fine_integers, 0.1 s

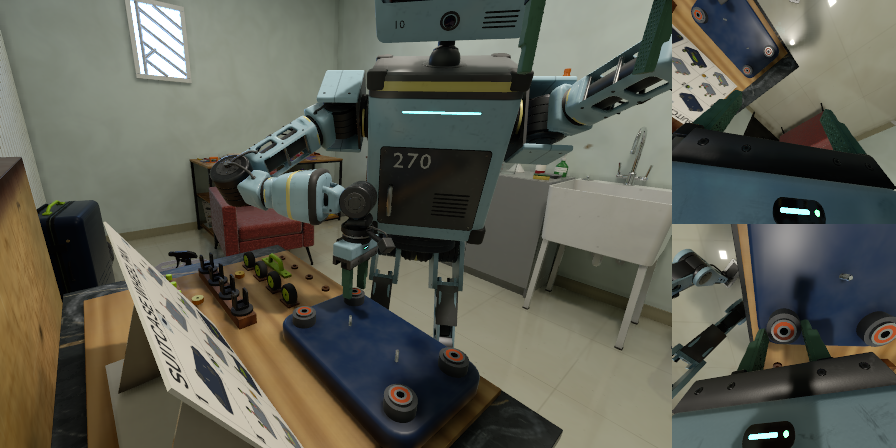R 297 -156 80, -1 0 -100, 91 -42 -1, 46. L 485 117 513, 0 0 -100, 0 100 0, 110. Base. Camera 929 -75 439, -93 -19 -31, -21 98 3
29747,-15581,8032,-26463,-16810,29,4592,48474,11681,51254,-39,31405,-28,11000,0,0,0

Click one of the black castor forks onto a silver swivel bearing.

29776,-15779,8431,-26458,-16809,34,4592,48447,11688,51266,-39,31405,-28,11000,-5,-4,0
